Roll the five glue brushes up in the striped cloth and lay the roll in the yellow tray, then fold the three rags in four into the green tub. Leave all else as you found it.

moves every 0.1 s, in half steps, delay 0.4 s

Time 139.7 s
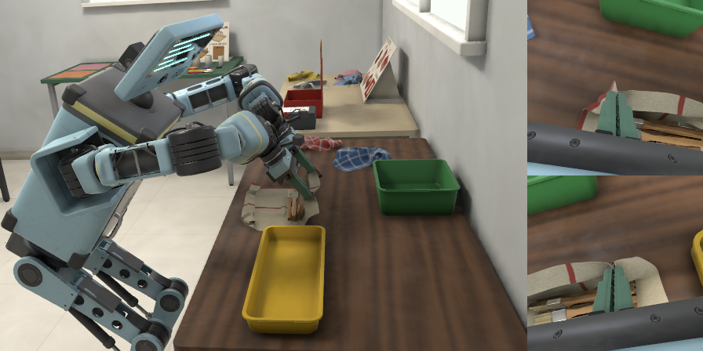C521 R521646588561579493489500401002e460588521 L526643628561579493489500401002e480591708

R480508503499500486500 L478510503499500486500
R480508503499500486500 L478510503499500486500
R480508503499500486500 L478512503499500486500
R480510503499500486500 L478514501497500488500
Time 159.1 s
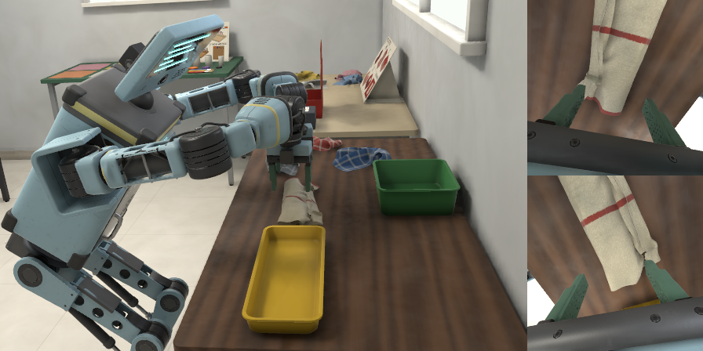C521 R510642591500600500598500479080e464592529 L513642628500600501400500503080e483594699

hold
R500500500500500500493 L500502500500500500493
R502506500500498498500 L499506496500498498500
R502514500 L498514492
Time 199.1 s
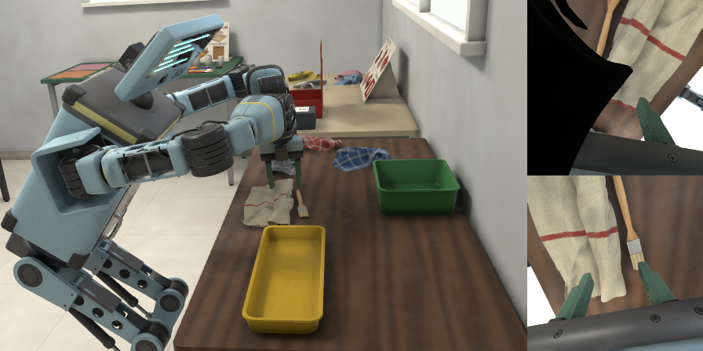C521 R507642598505600500600495496062e465592531 L503637635505600500401505484062e480591708

R524508531500496502500 L493484559499466504500e472492548
R523506529500496502500 L493484557499468504500
R518504524500496502500 L493486547500474502500
R512504518 L495490532500482502500
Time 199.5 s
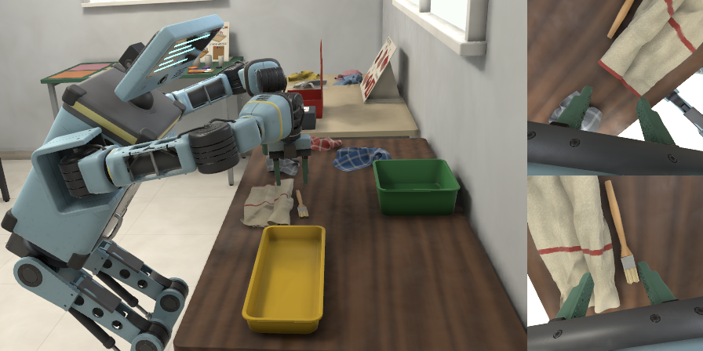C521 R512643605503600500600497499062e468593540 L501633648502600501409502459062e475590719

R506504507500498500500 L498496517500490502500
hold
hold
hold
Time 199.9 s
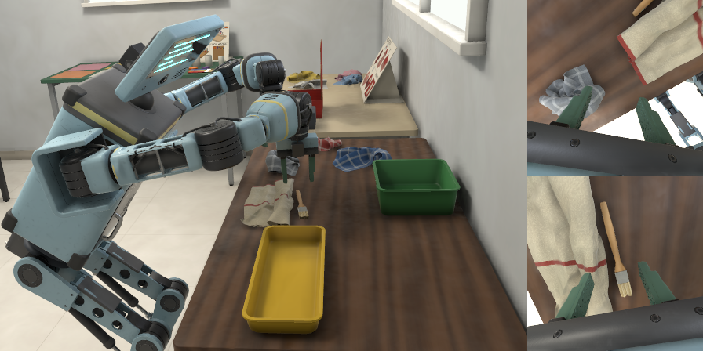C521 R517644611501600500600499502062e470595549 L500630659500600500420500440062e469589728

R502506500500500500492
R502516500
R500526500499502502492
R500532500e503510505
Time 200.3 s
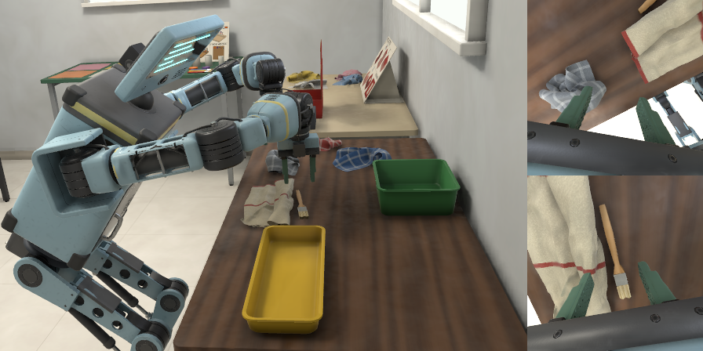C521 R517645611501600500600499503062e470595550 L500629661499600500421500438062e468589730

R502534501500500500492e502512501
R502536501500500500500e502514501
R500536500500500500492
R500534500
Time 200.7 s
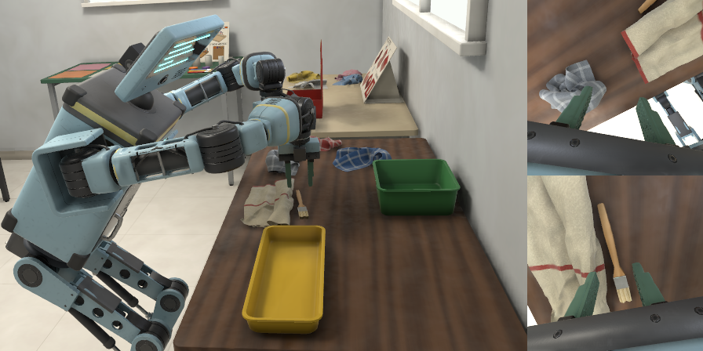C521 R517649611500600500600500502047e470597550 L500629661499600501421500438062e468589730

R500528500500500500492
R500520500
R500510500
hold
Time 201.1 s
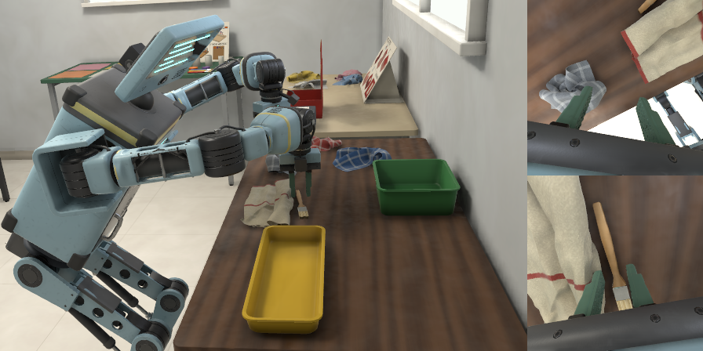C521 R517656611500600500600500502031e471600550 L500630661499600501421500438062e468589730

hold
R500500500
hold
R500504500
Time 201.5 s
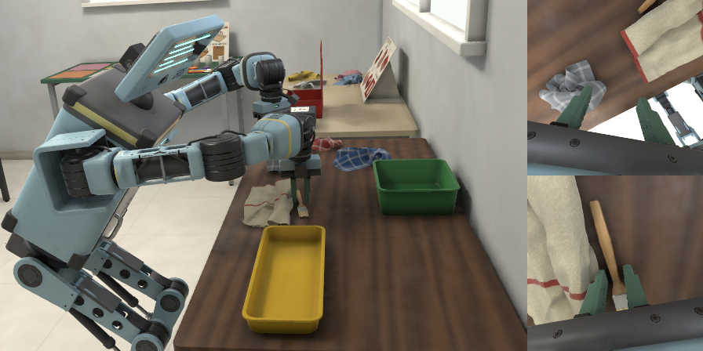C521 R518660611500600500600500502023e471603550 L500629661499600501421500438062e468589730

R500506500
R500506500
R500506500
R500506500
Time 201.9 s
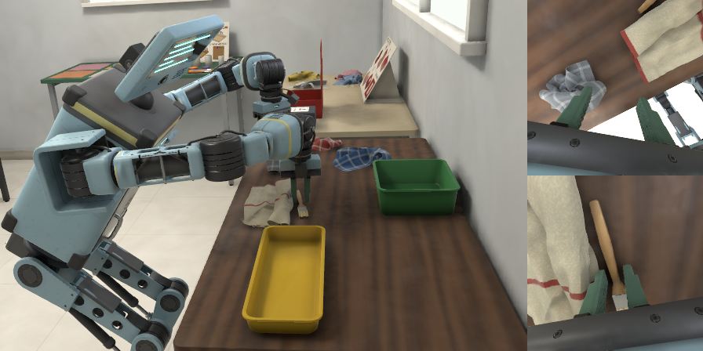C521 R518660611500600500600500502023e471603550 L500629661499600501421500438062e468589730

R500506500
R500504500
hold
hold
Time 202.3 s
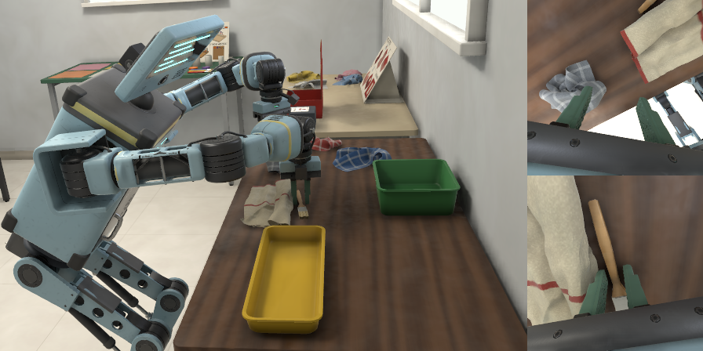C521 R518661611500600500600500502023e471603550 L500630661499600501421500438062e468589730

hold
R500500500500500500493
hold
R500500500500500500493
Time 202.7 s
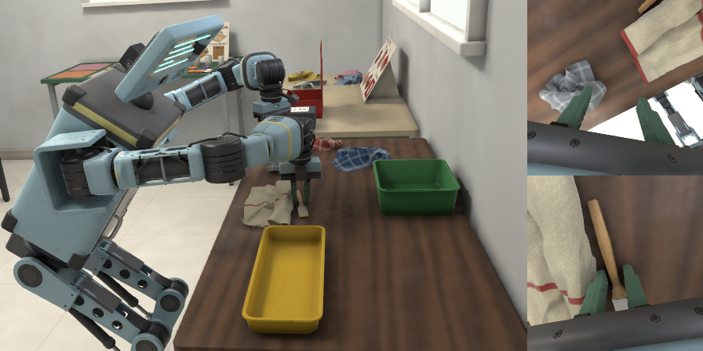C521 R518662611500600500600500502023e471604550 L500630661499600501421500438062e468589730

hold
R500500500500500500495
hold
R500500500500500500495
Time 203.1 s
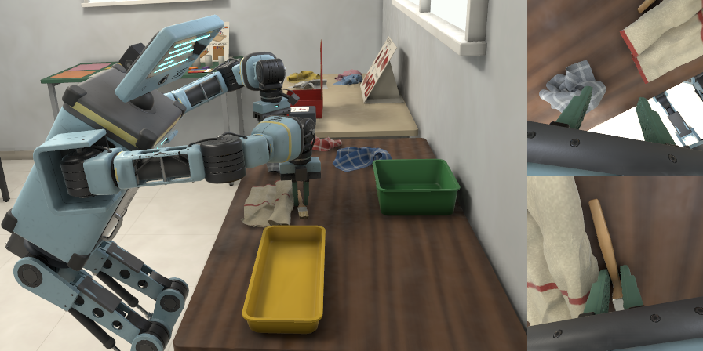C521 R518662611500600500600500502014e471604550 L500630661499600501421500438062e468589730

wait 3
R500478500
R497454497
R490430484502502500500
R480426466e488456458
R465444440500502500500e481464430
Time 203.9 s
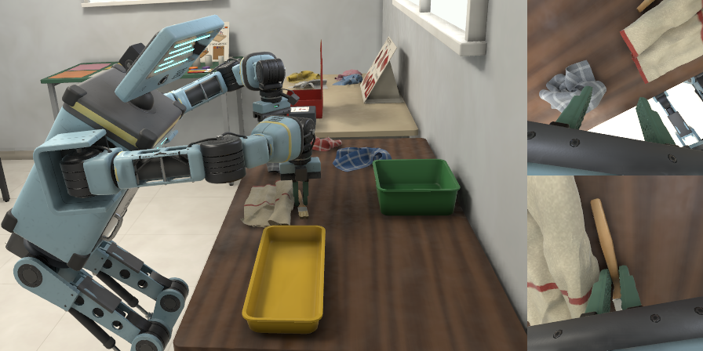C521 R517662611500600500600500502013e471604550 L500630661499600501421500438062e468589730

R454474418500504500500e474482406
R448494410500506502500e466492399
R447496408
R445500408499504502500 L500500500
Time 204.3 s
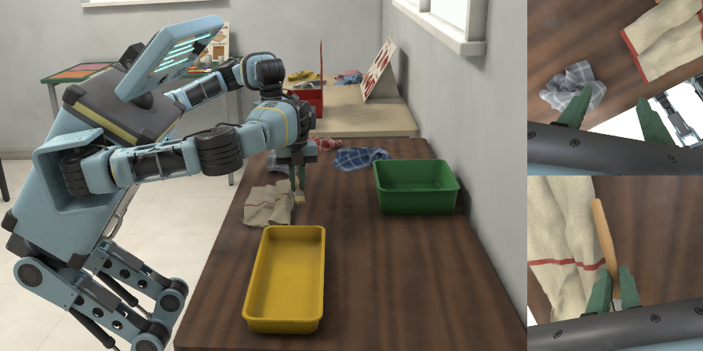C521 R515647606501600501600499501013e469597545 L500629661499600500421500438062e468589730

R447500408498504500500
R447500408498504500500
R447500408500504502500e435502415
R447500408500506502500e430502420
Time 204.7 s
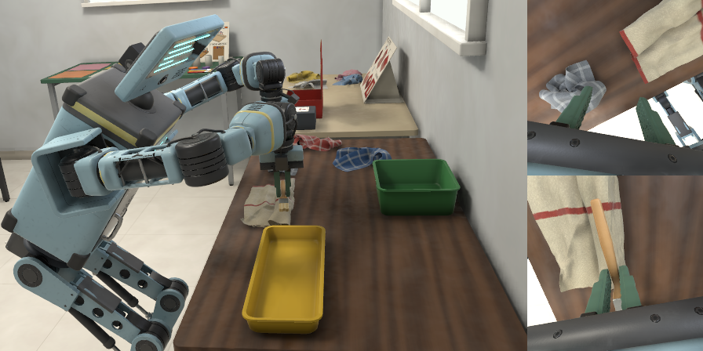C521 R504645587501600501600499498013e463594524 L500629661499600500421500438062e468589730

R448500410e427508427
R447500408498504500500e419510429
R448498410498504500500e417512435
R447500408498506500500e412516441
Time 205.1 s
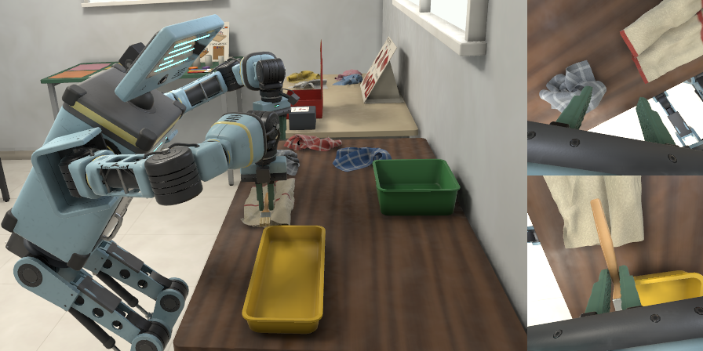C521 R492645567500600501600500495013e450595505 L500629661499600500421500438062e468589730

R448506412500506500500e412516451
R454526420
R464546435500502502500
R479556464499502502500
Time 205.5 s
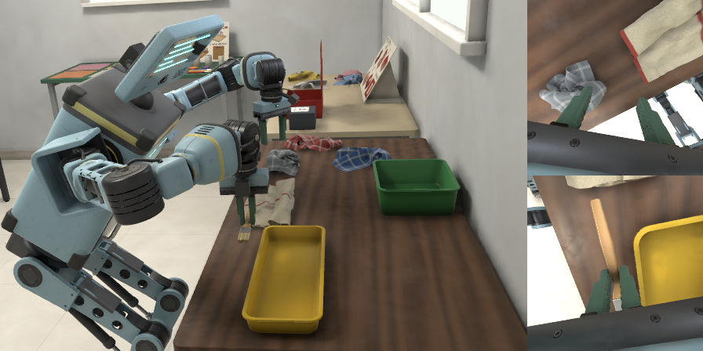C521 R481645547501600500600499491013e434598489 L500629661499600500421500438062e468589730

R493550489
R500530500
hold
hold
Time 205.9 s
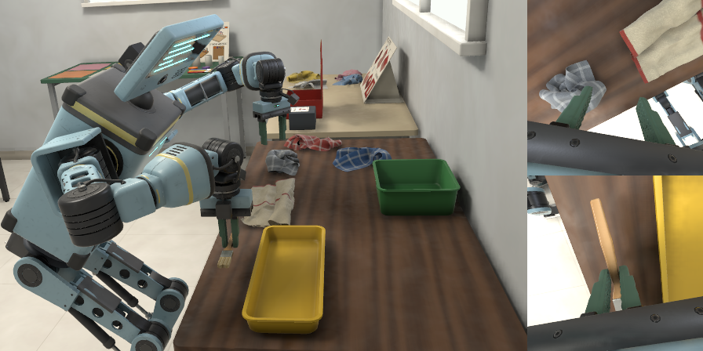C521 R472652531500600501599500488013e416603480 L500629661499600500421500438062e468589730

hold
R502508500
R502516500
R502520500
R502518501
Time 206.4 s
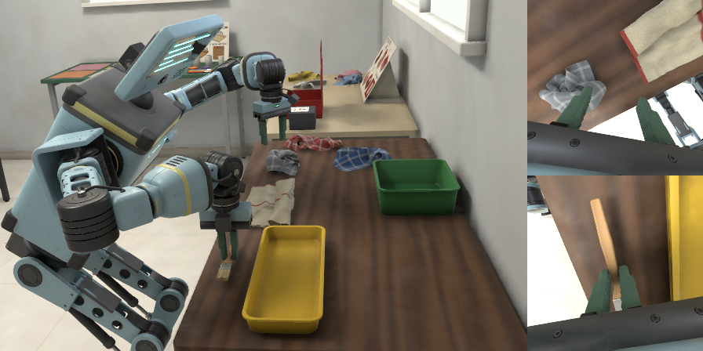C521 R472657531500600500599500488013e414605479 L500629661499600501421500438062e468589730

R502510501
hold
hold
R500500500500500498521
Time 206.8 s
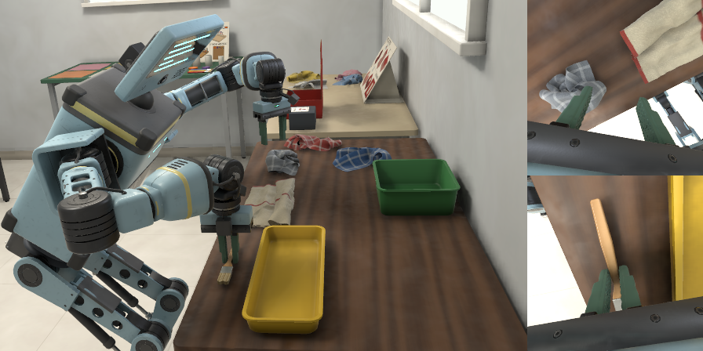C521 R472660530500600500599500488013e414606479 L500629661499600501421500438062e468589730

hold
hold
hold
hold
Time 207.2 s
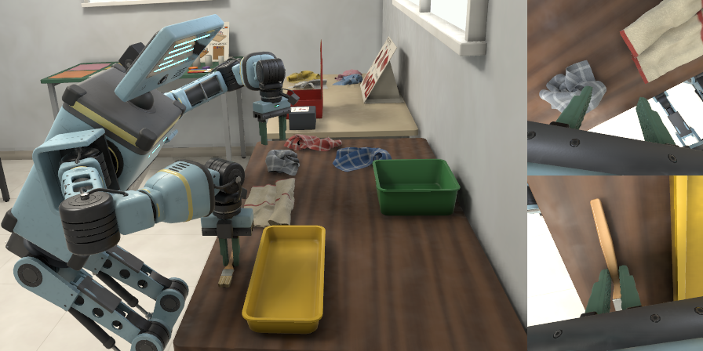C521 R472662531500600500599500488013e415607479 L500629661499600501421500438062e468589730

hold
R500494500 L496504493500492500492
R500488500 L495508487500484500500
R500478498 L491512480500474498492
R500472498 L488514474500468498500
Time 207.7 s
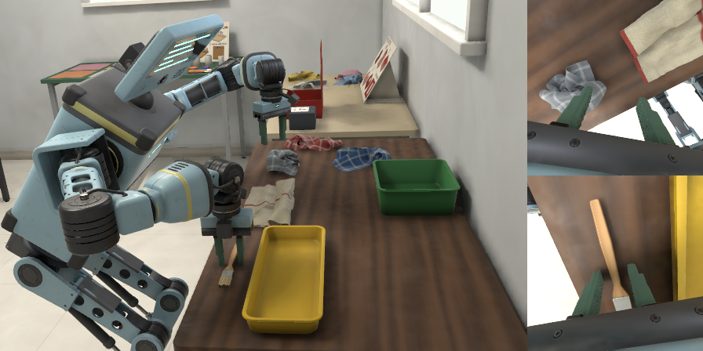C521 R472662531501600500599499488034e414607479 L500629661499600501421500438062e468589730

R500470500500500502500 L485514471500464500492
R500472500 L487516470500464500500e508494484
R501474504e502484501 L487516470500464500494e507490484
R499474506 L487516470500464498500
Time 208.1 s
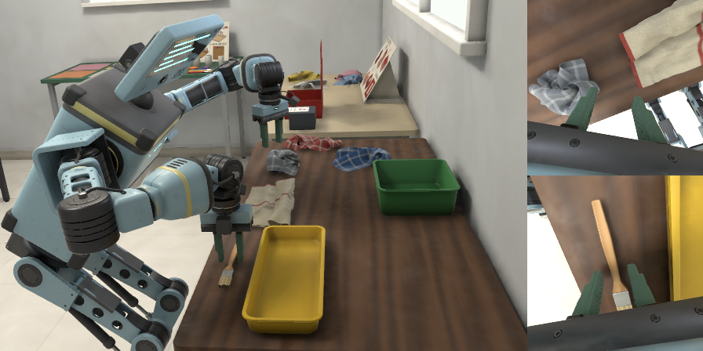C521 R472658530501600500599499488034e414606479 L498631657500600500431500428048e469589729

R500478510 L487516472500464498500
R501482514500502500500 L488516476498466500500
R503486522500514502500 L490514482498478500500
R505486530500528502500 L493510487500490500500
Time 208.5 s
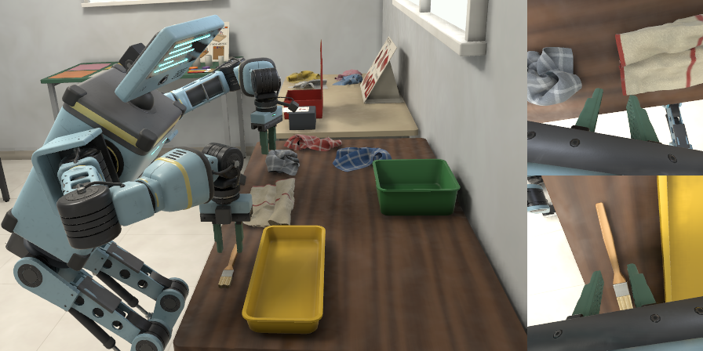C521 R472652531500600500599500488034e415604479 L495635651500600501453500412034e471588725

R507490537500536500500 L495508489500494500500
R508496543500538500500 L495508489
R507500546500536500500 L494508491500496500500
R507500548500536500500 L494508493500496500500
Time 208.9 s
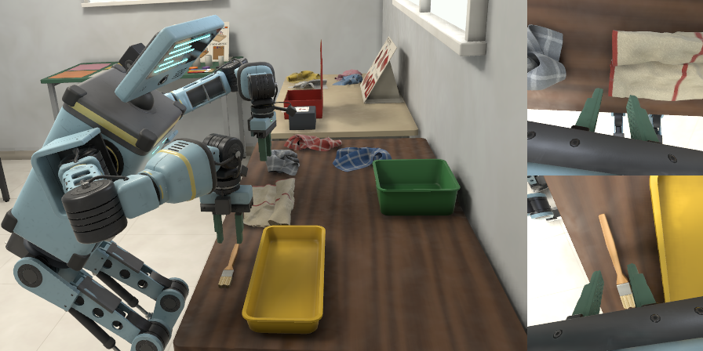C521 R473648535499600500598501481034e417601481 L493638646500600500472500404034e473588722

R508500550500536500500 L496508491500496500500
R508502550502536500500e537484524 L496508491500496500500
R510502549502536500500 L496508491500496500500
R510500549500536500500 L494508491
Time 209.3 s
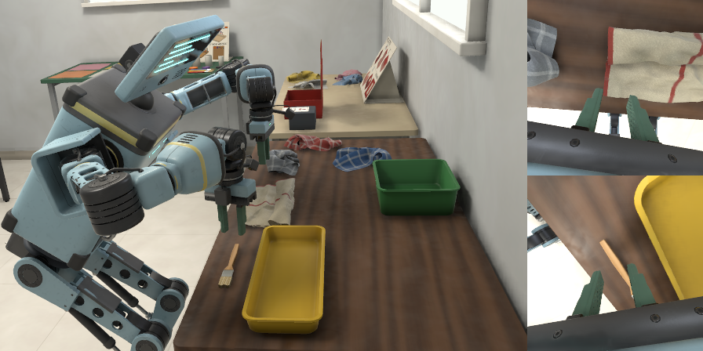C521 R474647544500600500589500455034e425600484 L492640644500600500476500403034e474588720

R508500550500536502500 L496510491500496500500
R508502550500536502500 L496510491
R508502550500536500500 L496508491500496500500
R508500550500536500500 L494508493500496500500
